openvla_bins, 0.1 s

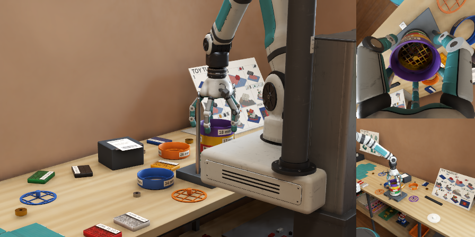R 119 16 1857, 0 97 24, -73 -17 66, 123, tips 0 -70 147, 66 -21 147, 41 56 147, -41 56 147, -66 -21 147. Base. Camera 646, 0 -97 -25

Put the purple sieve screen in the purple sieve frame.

128 120 126 128 128 128 199 128 128 128 128 128 128 128 128 128 128 128 128 128 128 128 128 128 128
